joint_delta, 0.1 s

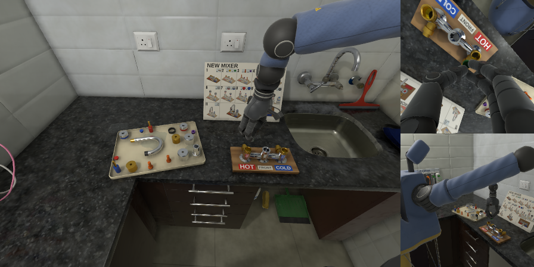R joints 127 47 -127 128 -68 14 46, 609 -267 135, 1 1 -100, -49 87 0, 0, tips 0 -10 177, 15 11 179, -15 8 177. Torso joints 659. Base. Head -6 44. Camera 137 -15 619, 71 -7 -70, -10 -99 0

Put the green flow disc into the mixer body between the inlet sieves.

R524549482518474502555500t500503499i500495498m500500500 B500500500 E501500
